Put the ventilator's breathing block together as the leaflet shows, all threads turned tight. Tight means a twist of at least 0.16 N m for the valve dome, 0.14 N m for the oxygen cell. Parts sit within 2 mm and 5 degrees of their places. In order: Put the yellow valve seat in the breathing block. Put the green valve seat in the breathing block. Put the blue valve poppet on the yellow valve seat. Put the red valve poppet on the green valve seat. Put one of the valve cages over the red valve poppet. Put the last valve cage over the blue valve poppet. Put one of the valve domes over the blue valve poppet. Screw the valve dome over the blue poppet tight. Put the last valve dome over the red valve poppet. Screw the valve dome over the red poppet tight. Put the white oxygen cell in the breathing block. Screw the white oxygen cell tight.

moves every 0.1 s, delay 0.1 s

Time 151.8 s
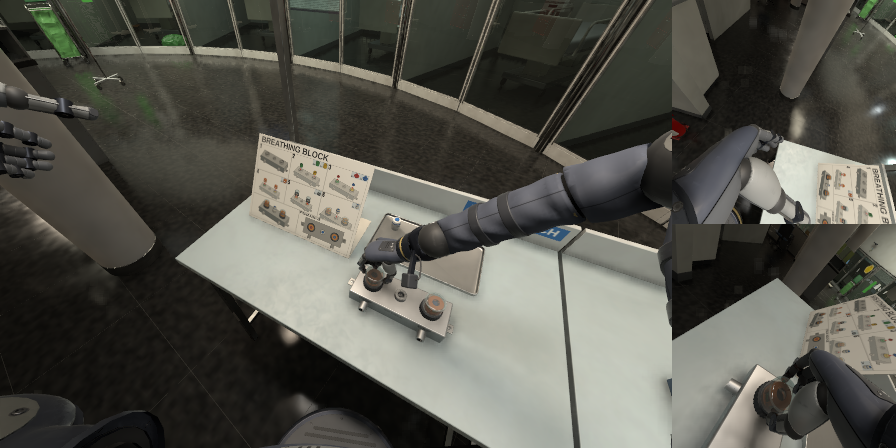C547 R525643336500600500413499550030t515514624i515575626m507544573r490541565l479539559e591534300 L409539327535566567590457495096t515512623i521394624m504394625r487393622l472396602e367525236

R499501499500531500500t501511499i501490498m500500497r500500497l501500497e545552483
R501500499499540500500i501492499m500500497r500500497
R502500500500548501500t504512499i501491499m500500497l500500498e514548492
R501500500501553500500m500500497r500500497l500500498
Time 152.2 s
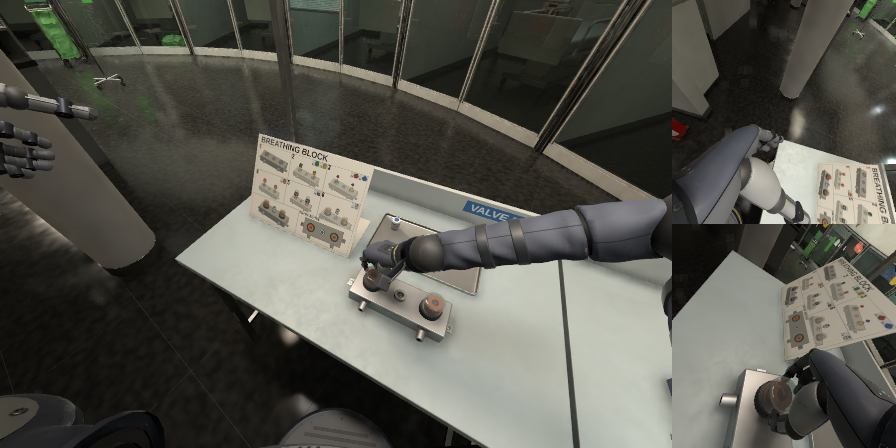C547 R525644336499600499454500589029t514515624i515576625m507543568r490540561l479539555e604556294 L409539327535566567590457495096t515512623i521394624m504394625r487393622l472396602e367525236

R499500500501554500500e480531511
R499500500500554500500t502510499i501489498m500500497r500501497l500501498
R500500501500554500500e463523517
R500500500500554500500e459517517
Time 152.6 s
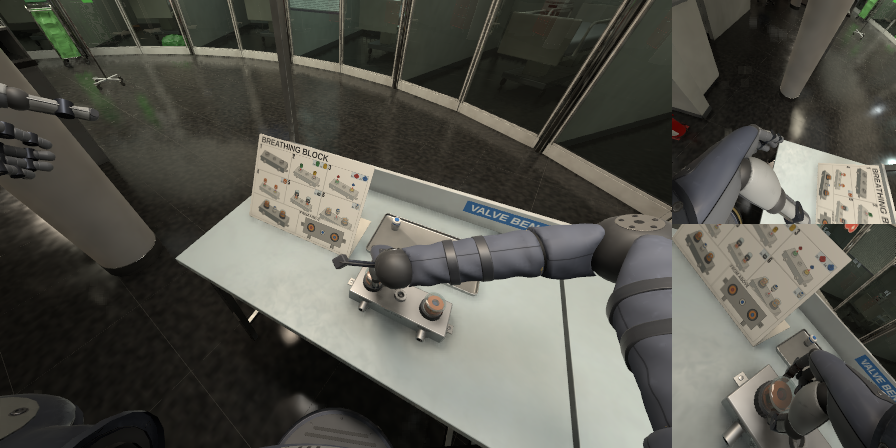C547 R526644336499600500523500597030t514515624i515575625m507544566r490541559l479540553e597566298 L409539327535566567590457495096t515512623i521394624m504394625r487393622l472396602e367525236

R499500500500554500500i501490499m500501498r499501498l500501499e459517514
R499500500500554500500
R499499500500555500500e464522506
R499500500499555500500m500501499r500501499l500501499e465513506
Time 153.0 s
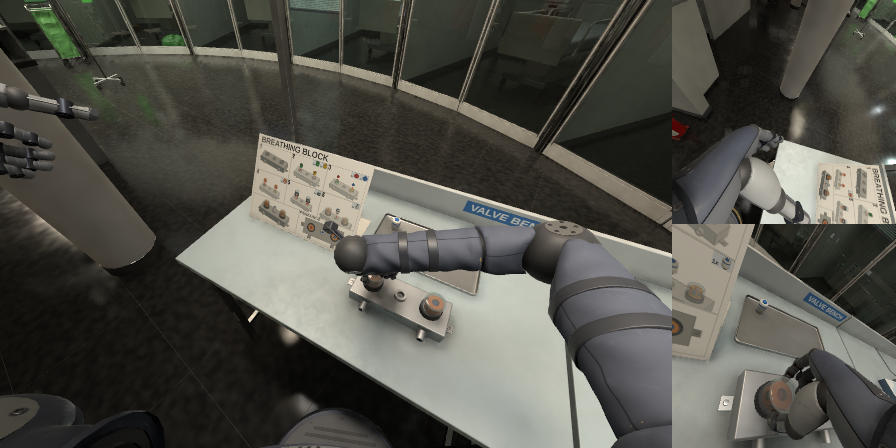C547 R526644336499600501586501551030t514515624i515575625m507544563r490542557l478541552e582574303 L409539327535566567590457495096t515512623i521394624m504394625r487393622l472396602e367525237

R499500500499554500500e468497508
R499500500499545500500e476487508
R499500501500525500500
hold
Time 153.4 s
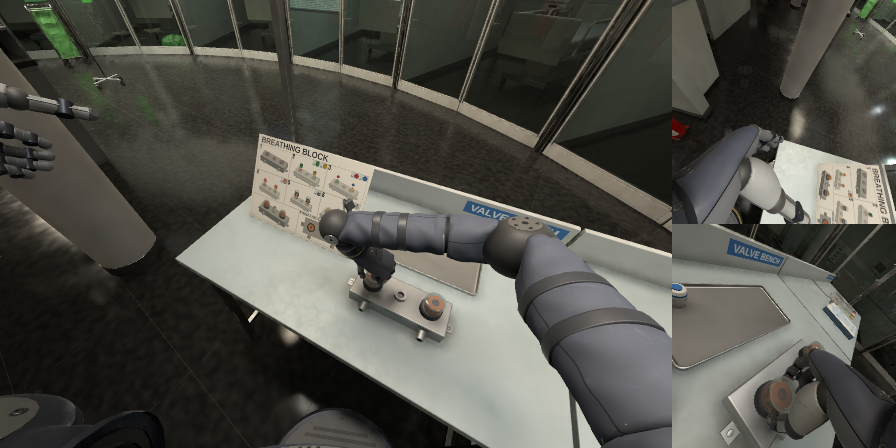C547 R526644336499600500599501483030t514515624i515576626m507545563r490543556l478542551e569575306 L409539327535566567590457495096t515512623i521394624m504394625r487393622l472396602e367525236

hold
hold
Rt502506499i500494499
Rt500501500i500499500
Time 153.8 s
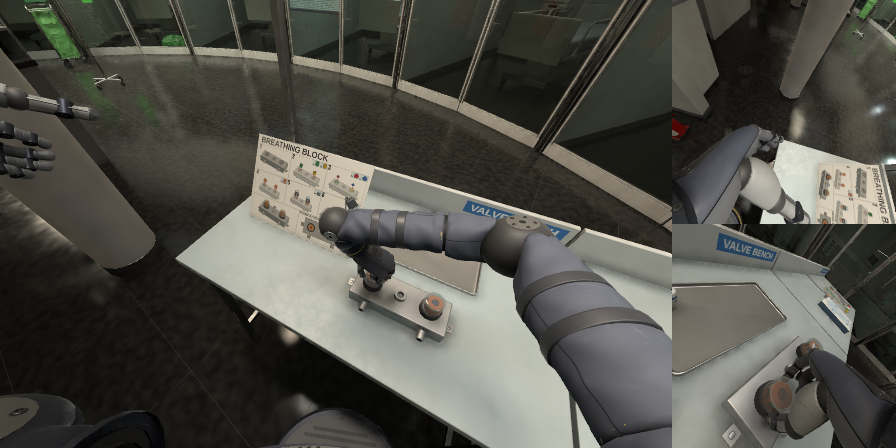C547 R526644336499600500598501481030t514515624i515576626m507545563r490543556l478542551e568575307 L409539327535565567590457495096t515512623i521394624m504394625r487393622l472396602e367526237

Rt500499500i500501500
Rt500497500i500502500
Rt500496500i500503500
Rt501494500i501506500m500499502r500499501l500499501
Rt501497500m500499505r500497503l500500503
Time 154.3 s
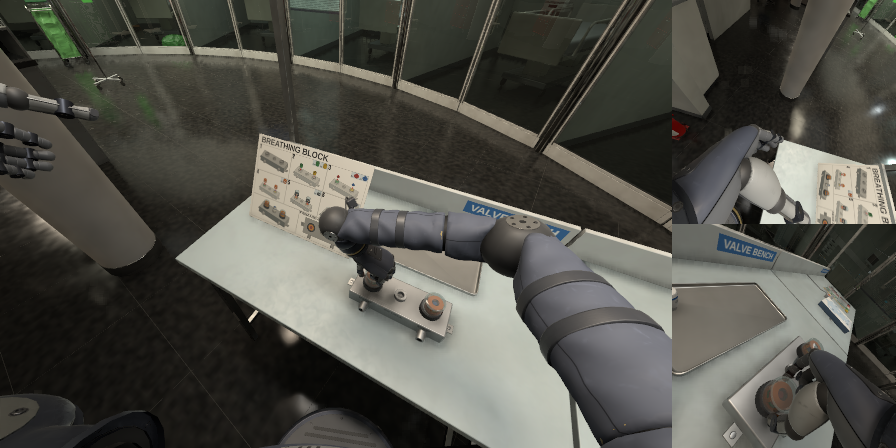C547 R526644336499600500598501481035t513512624i514579626m507545563r490543556l478542551e568574306 L409539327535566567590457495096t515512623i521394624m504394625r487393622l472396602e367526236

Rm500499506r500498506l500499504
R500499500500492500500i500501500m500500506r500499504l501497504
R500499500500471500500m500500506r500500503l501498505e508487502
R500500500501454500500m500500505r500500502l500500503
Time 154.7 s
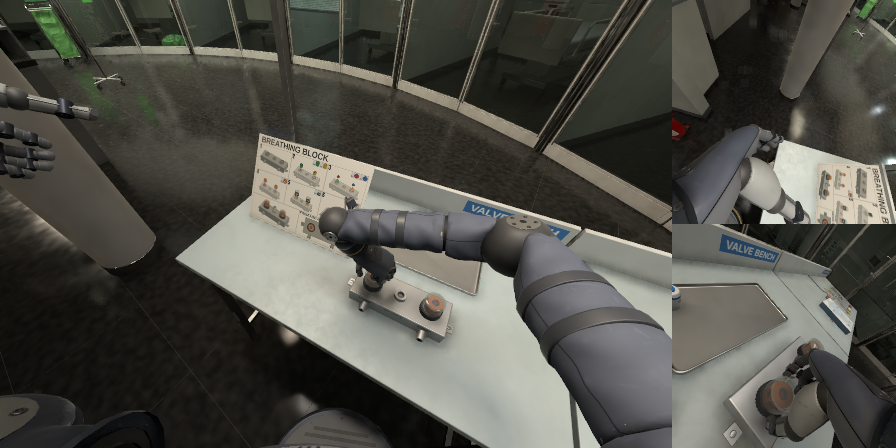C547 R526644336499600500599501486039t514510624i515584626m507544569r490540561l478540555e569574306 L409539327535566567590457495096t515512623i521394624m504394625r487393622l472396602e367526236

R501500500501448499500r500500502l500500503
R501500500500447499500r500500502e525477498
R500499500500447500500m500500501r500500502
R500499500500447500500r500500502l501500501e530476493
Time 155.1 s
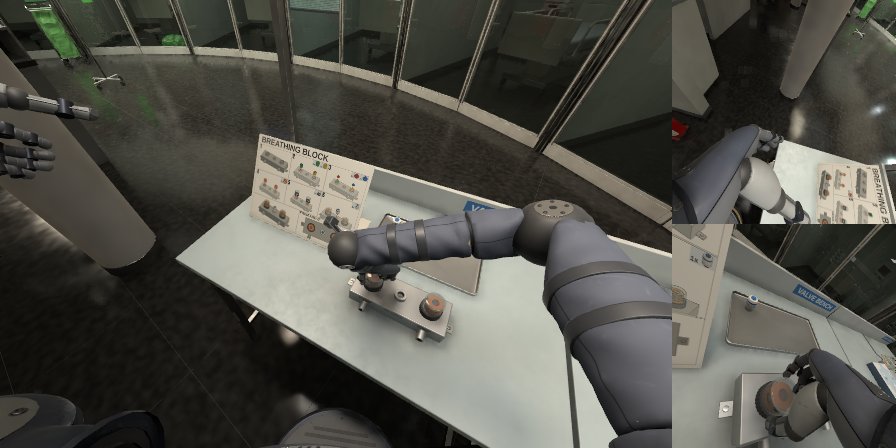C547 R526644337499600500576500565039t515510624i515584626m507544574r490540564l478539559e581563306 L409539327535565567590457495096t515512623i521394624m504394625r487393622l472396602e367526237

R500500500500447500500r500500502
R500500500501447500500e536479486
R500500500501448500500
R500500499500448500500e534485482
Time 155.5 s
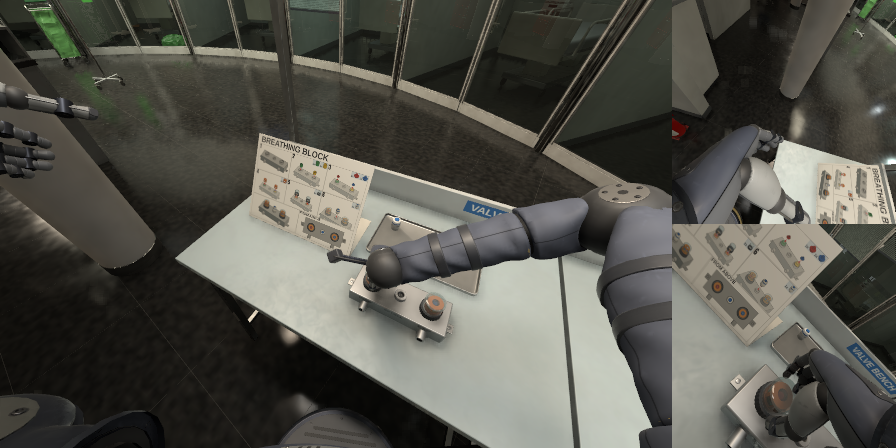C547 R526644336500600500516500599039t515510624i515584626m507544574r490540566l479539560e592555302 L409539327535565567590457495096t515512623i521394624m504394625r487393622l472396602e367525236

R500500500500447500500
R500500501500449501500
R500500501500454501500e495469500
R499499501500458501500
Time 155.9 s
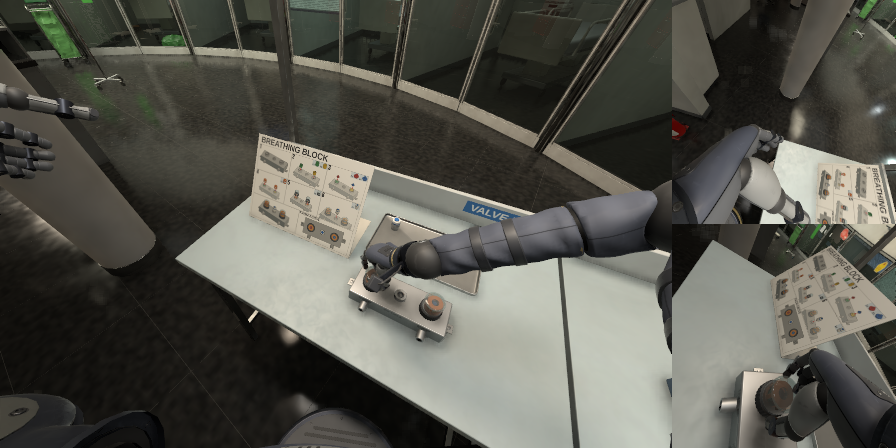C547 R525644336500600500441500581039t515510624i515584626m507544574r490540566l479539560e601547297 L409539327535565567590457495096t515512623i521394624m504394625r487393622l472396602e367526237

R500498503500472501500
R500498504500489500500
R500500501500498500500
hold
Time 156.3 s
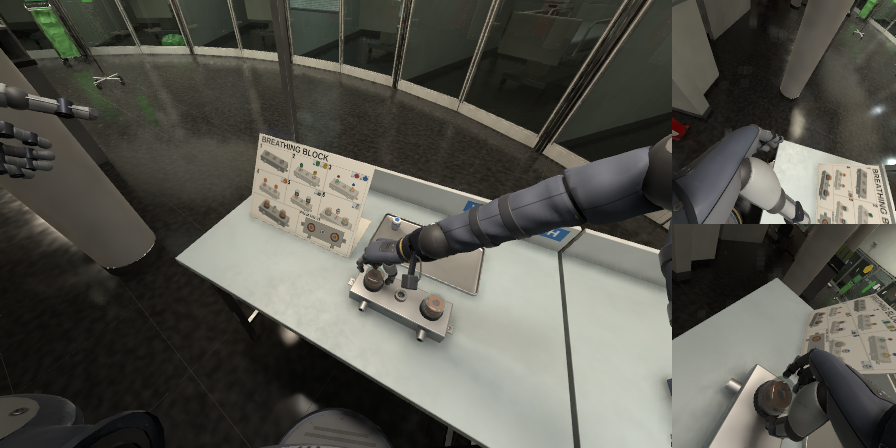C547 R526644336500600500413499549039t515510624i515584626m507544574r490540566l479539560e592535300 L409539327535566567590457495096t515512623i521394624m504394625r487393622l472396602e368525236

Rt501501500i500499500
Rt501505500i500496500
hold
Ri500496500
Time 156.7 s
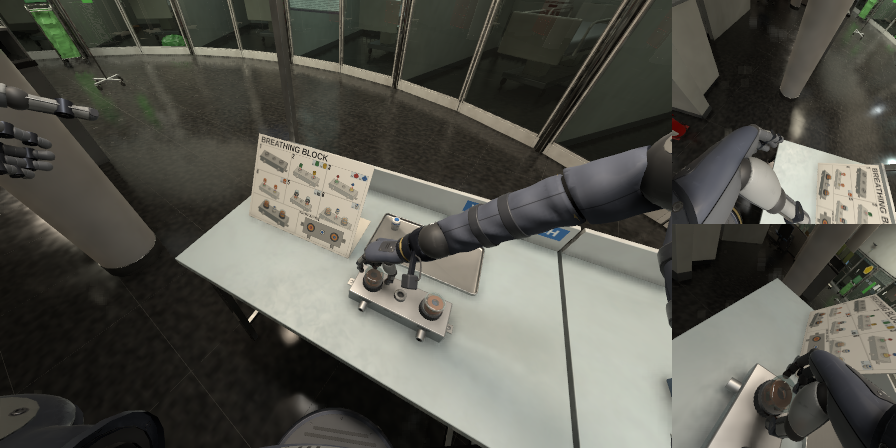C547 R525644336499600501413499549038t515511624i515583626m507544574r490540566l479539560e591535300 L409539327535566567590457495096t515512623i521394624m504394625r487393622l472396602e367525236

Rt500504500i500495500
Rt500499500i500495500
Ri500495500
Rt500501500i500498500
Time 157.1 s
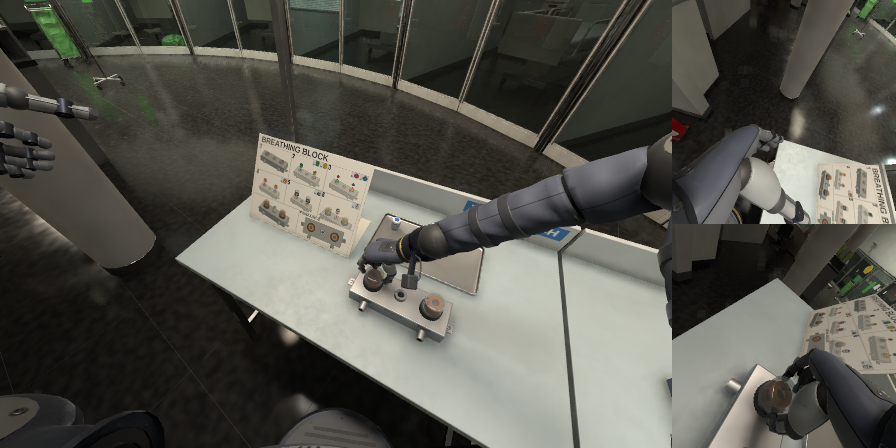C547 R525644336499600500413499549032t515514624i515577626m507544574r490540566l479539560e591535300 L409539327535566567590457495096t515512623i521394624m504394625r487393622l472396602e367525236

Rt500507500i500494499m500500499r500500499l500500499
Rt500511499i501490498m500500497r500500497l500500497
hold
R499500499500512500500t501511499i501490499m500500497r500500497l501500497e521519493
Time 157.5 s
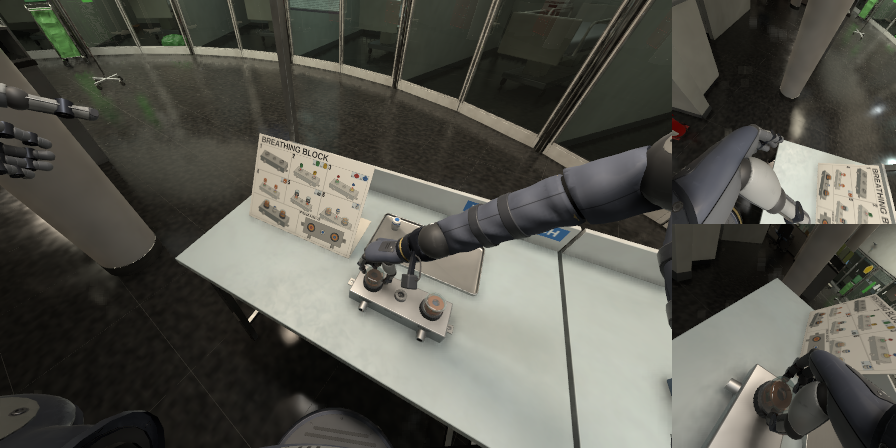C547 R525644336499600500413499549030t515514625i515575625m507544573r490540565l479539559e592535300 L409539327535566567590457495096t515512623i521394624m504394625r487393622l472396602e367525236

R499500499499529500500m500500497r500500497l501501498
R501500499499540500500m500500497l501501498e537555484
R502500500500547500500t504512499m500500497r500500497l500500498e518550490
R500500501501552500500t504510499i501490498m500500497l500500498
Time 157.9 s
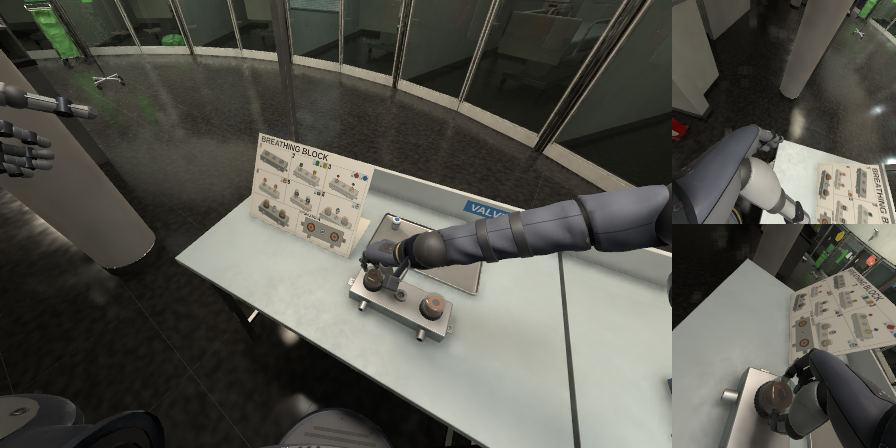C547 R525644336500600499443500582030t514515624i515576626m507544569r490540561l479540555e604554295 L409539327535566567590457495096t515512623i521394624m504394625r487393622l472396602e367525236

R499500501501554500500m500500497r500501497l500500498e482532510
R499500500500554501500
R499500500500554501500m500500497r500501498l500501498e464523517
R499499500500554500500e458517518
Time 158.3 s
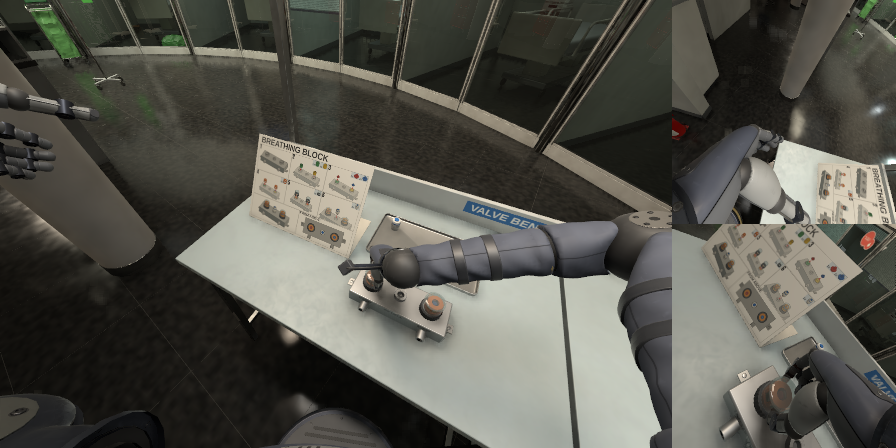C547 R526644336498600500519501598030t514515624i515575625m507544565r490541558l479540553e594567300 L409539327535566567590457495096t515512623i521394624m504394625r487393622l472396602e367526237

R499499500500554499500e458517515
R499499500500554499500t502511499m500501499r499501499l500501499e461520510
R499499500500555500500
R499500501500555500500e467521503
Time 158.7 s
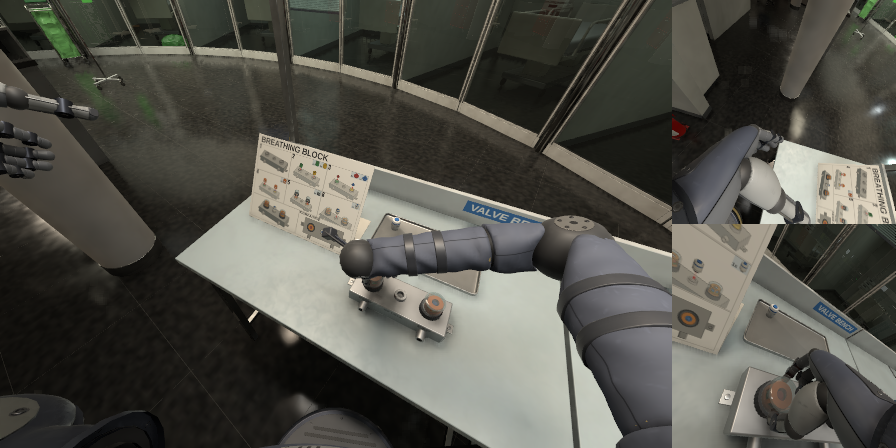C547 R526644336499600500578501563030t514515624i515575625m507544563r490541557l478541552e582573304 L409539327535566567590457495096t515512623i521394624m504394625r487393622l472396602e367526237

R499500500499554500500r500502499e469506506
R499499500499549500500e474491508
R499499501500529500500
R499499501500510500500
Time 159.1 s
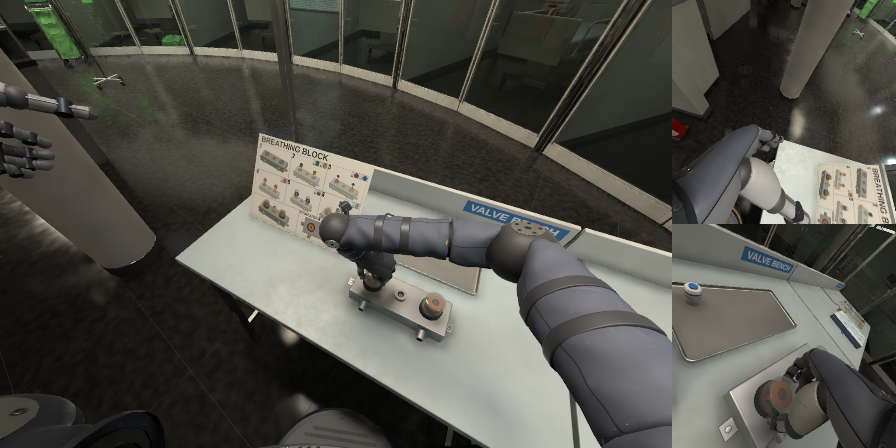C547 R526644336499600500599501490030t514515624i515575625m507545563r490543556l478542551e569576306 L409539327535566567590457495096t515512623i521394624m504394625r487393622l472396602e367525237

hold
hold
Rt503507499i501493499
Rt500502500i500498500
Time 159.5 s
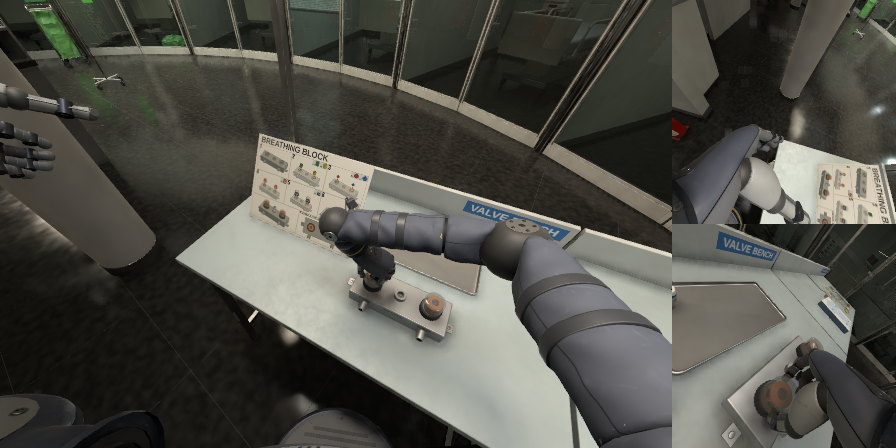C547 R526644336499600500598501481030t514516624i515576625m507545563r490543556l478542551e568576306 L409539327535566567590457495096t515512623i521394624m504394625r487393622l472396602e367526237

Rt500499500i500501500
Rt500497500i500502500
Rt500496500i500503500
Rt500495500i500504500m500500501
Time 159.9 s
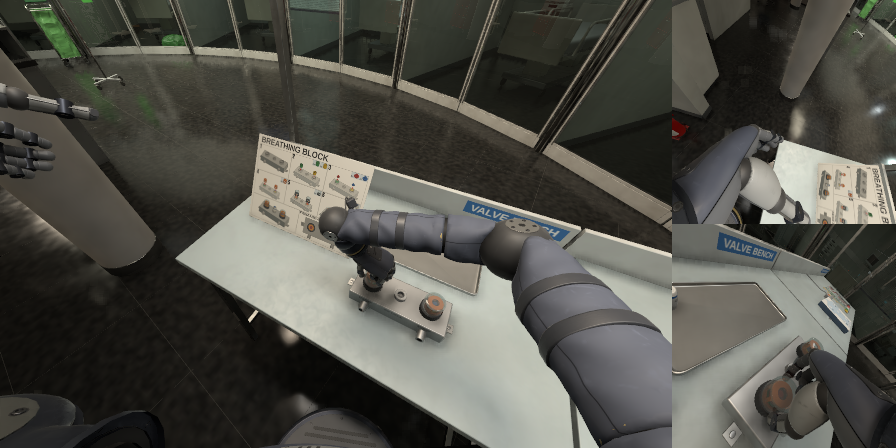C547 R526644336499600500598501481033t514514624i514579625m507545563r490543556l478542551e568576306 L409539327535566567590457495096t515512623i521394624m504394625r487393622l472396602e367526237

Rt500497500i500504500m500499505r500499502l500500503
Rt501498500m500498507r500498506l501498505
Rm500498508r500498504l500498503
Rt501500500m500500506r500498506l501498505
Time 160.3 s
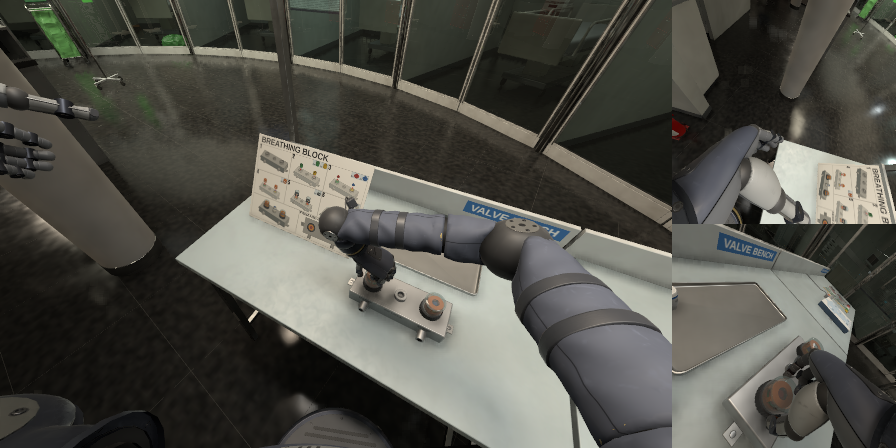C547 R526644336499600500598501481038t514510624i514583625m507543569r490542559l478541554e568576306 L409539327535566567590457495096t515512623i521394624m504394625r487393622l472396602e367526237

R501500500500495500500r500499505e502495501
R500500501501476500500m500501502l501499504e507488502
R500500501501457500500
R500500500500448500500r500500501e522480500
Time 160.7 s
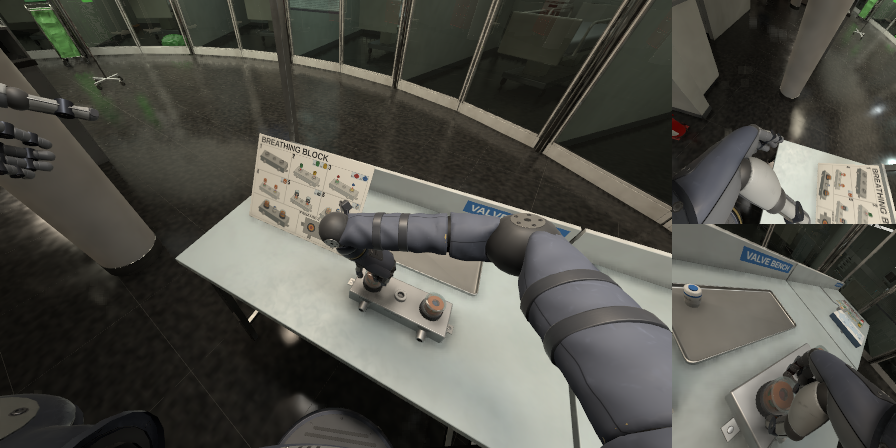C547 R526644336499600501600501506038t515510624i514583625m507544573r490540565l479539559e570574306 L409539327535566567590457495096t515512623i521394624m504394625r487393622l472396602e367526236

R501500499500447499500r500500501
R501499500501447500500e528477496
R500500500501447500500
R500500500500447500500e534476490
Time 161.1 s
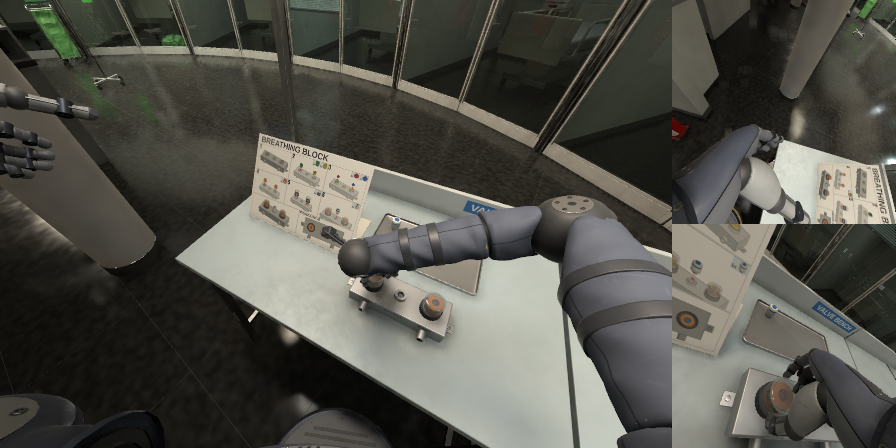C547 R526644337499600501565500576038t515510624i514583625m507544574r490540566l479539559e580564306 L409539327535565567590457495096t515512623i521394624m504394625r487393622l472396602e367526237

R500500500500447500500
R500499500500448500500e533478486
R500500499500448500500
R500500500500447500500e529485483
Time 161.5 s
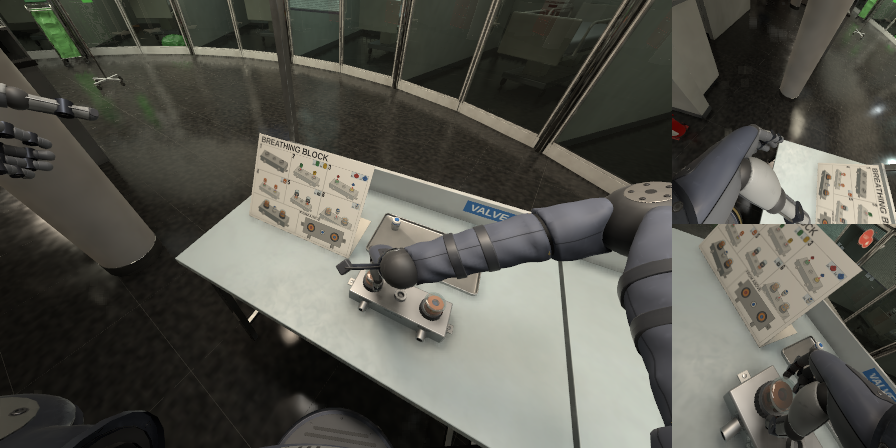C547 R525644336500600500491500600038t515510624i514583625m507544574r490540566l479539559e595555301 L409539327535565567590457495096t515512623i521394624m504394625r487393622l472396602e367526237

R500500501500448501500
R500500501500452501500
R499500501500456501500
R499498503500469501500
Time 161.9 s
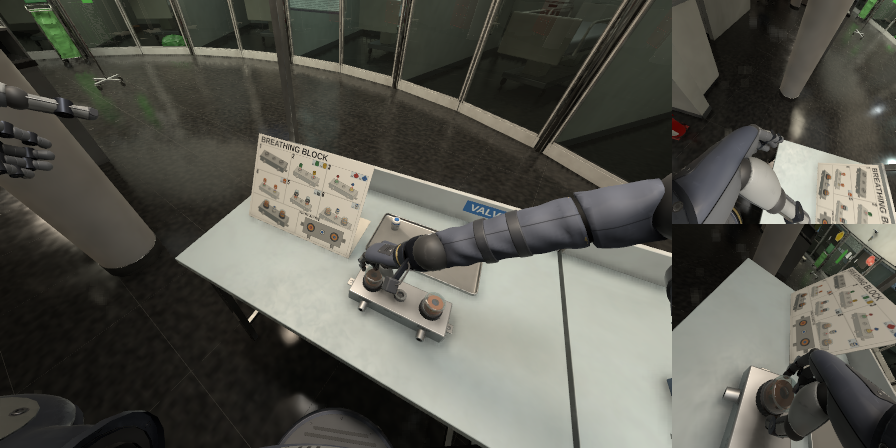C547 R525644336500600500424500565038t515510624i514583625m507544574r490540566l479539559e600544297 L409539327535566567590457495096t515512623i521394624m504394625r487393622l472396602e367526237

R500497504501487501500
R500499501
hold
R501500500499500500500
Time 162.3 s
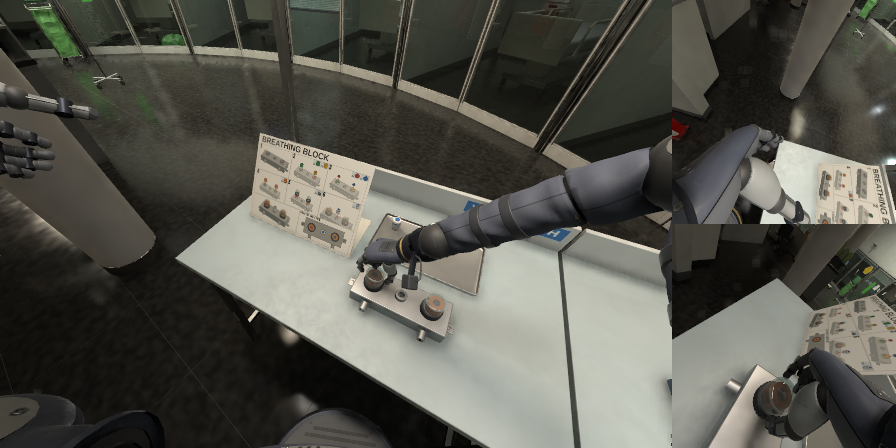C547 R525644336499600501413499549038t515510624i514583625m507544574r490540566l479539559e593535299 L409539327535566567590457495096t515512623i521394624m504394625r487393622l472396602e368526237

hold
Rt500505500i500495500
R499500500
Ri500495500
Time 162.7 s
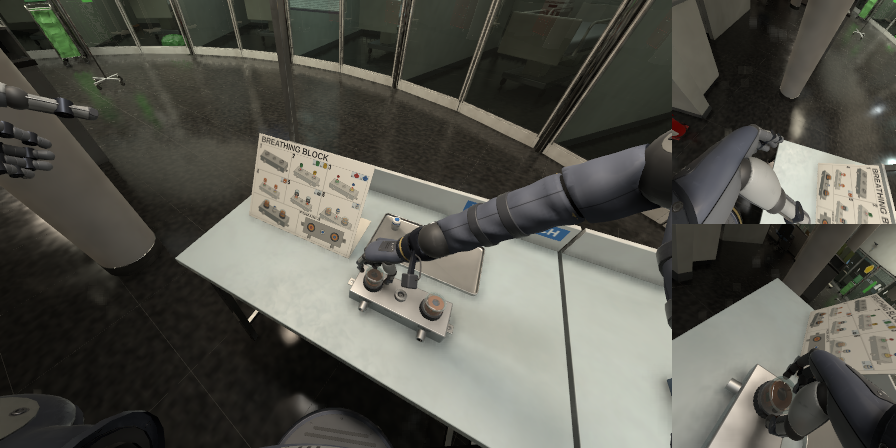C547 R525644336499600500413499549035t515512625i514581625m507544574r490540566l479539559e591535300 L409539327535566567590457495096t515512623i521394624m504394625r487393622l472396602e368526236

Rt500499500i500495500
Ri500495500
Rt500499500i500499500
Rt500505500i501496500
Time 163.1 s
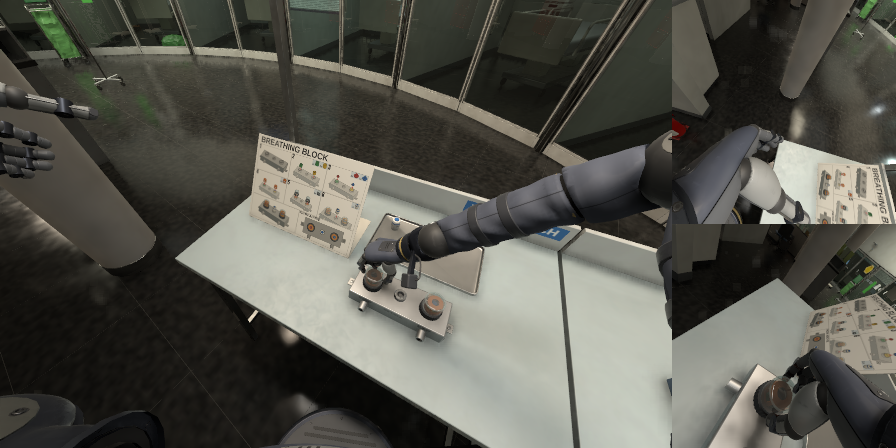C547 R525644336499600500413499549033t515512625i514576625m507544574r490540566l479539559e591535300 L409539327535566567590457495096t515512623i521394624m504394625r487393622l472396602e367526237

Rt501510499i502492499m500500497r500500497l500500498
R500500499500504500500t501511499i502491499l501500497
R499501499500518500500t501511498i501489498m500500497r500500497e533532489
R500501499500532500500t501511499m500500497r500500497l501501497e544552483
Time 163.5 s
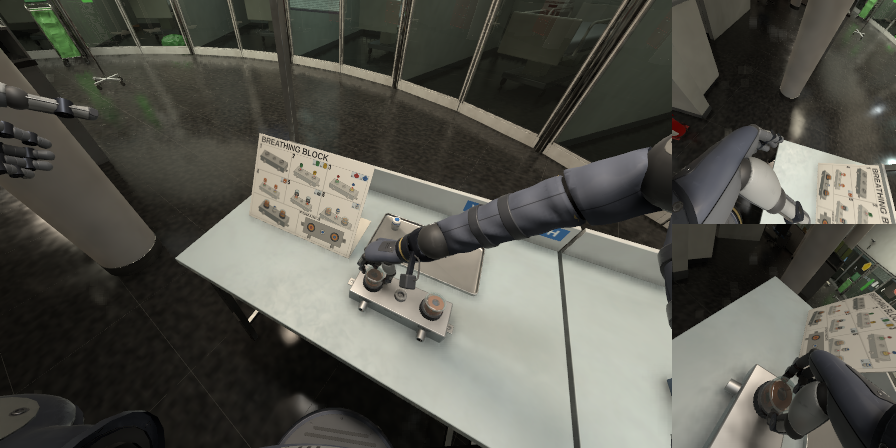C547 R525644336500600500416499554030t514514624i516574625m507544571r490540563l479539557e592536300 L409539327535566567590457495096t515512623i521394624m504394625r487393622l472396602e367526236

R502500499499541500500t503512499i500492499m500500497r500500497
R501500500500548500500m500500497l500500498e510547494
R500500501500553500500t503510499m500500497r500500497l500500498
R500500501501555500500e478530512
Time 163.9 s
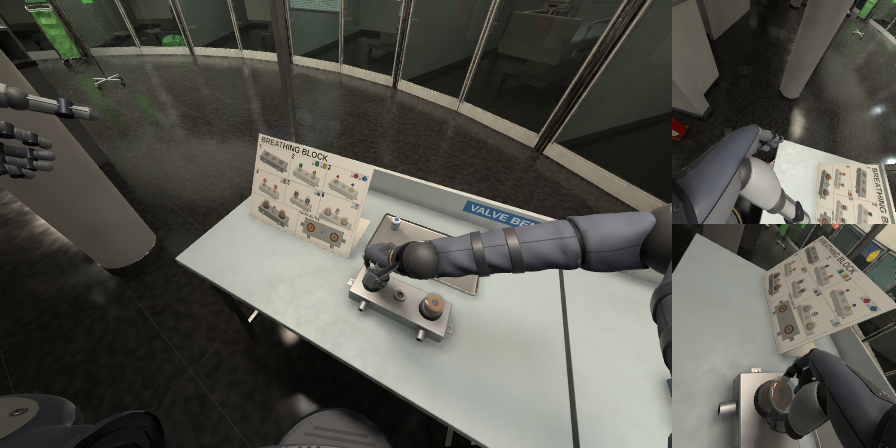C547 R525644336500600499465500594030t515515624i515576625m507544568r490540560l479539555e604556295 L409539327535566567590457495096t515512623i521394624m504394625r487393622l472396602e367526237

R500500500501554500500i501489498m500500497r500501497l500501498
R499500500500554500500e464524516
R499500500500554500500e458517517
R499500500500554500500i501490499m500501498r499501499l500501499e459515514
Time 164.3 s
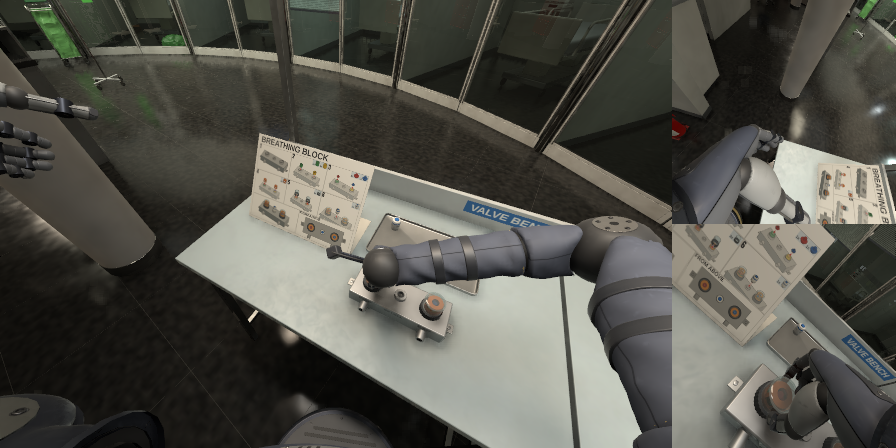C547 R526644336499600500544501590030t515515624i515575625m507544564r490541557l479540552e593569300 L409539327535566567590457495096t515512623i521394624m504394625r487393622l472396602e367526237

R499500500500554500500
R499499500499554500500e464523505
R499500500499554500500r500501499l500501499e466518504
R499500500499554500500e470502506
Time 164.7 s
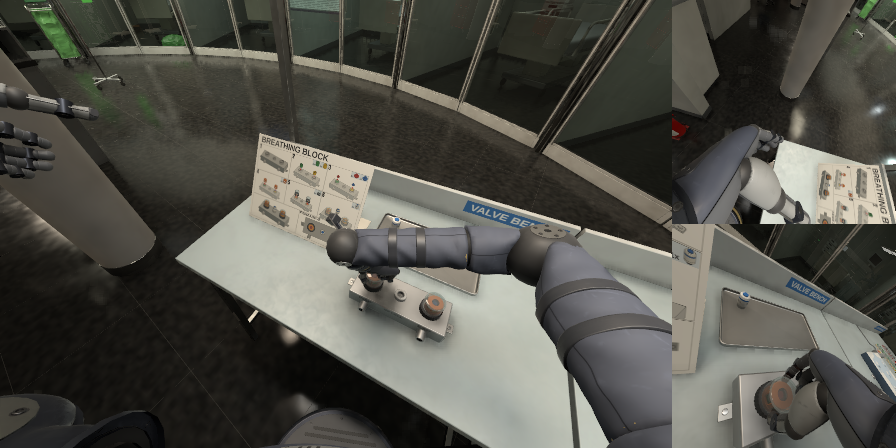C547 R526644336499600500595501531030t514515624i514575626m507545563r490541557l478541552e577577304 L409539327535566567590457495096t515512623i521394624m504394625r487393622l472396602e367526237

R499500500500544500500e477490507 Le502497498
R499500501500523500500
R499499501500507500500
hold
